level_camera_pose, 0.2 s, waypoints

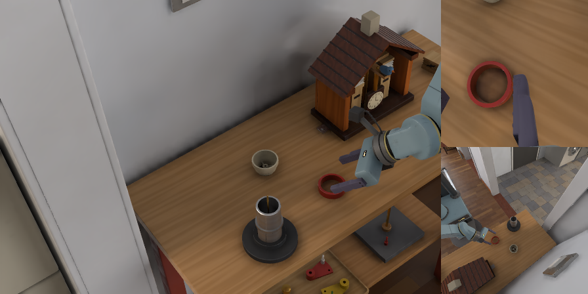R 172 1026 912, -74 62 26, 33 0 94, 72. Camera 1080, -6 72 69, 100 9 0
R543757478426562526533500594072

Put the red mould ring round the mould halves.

R542758478
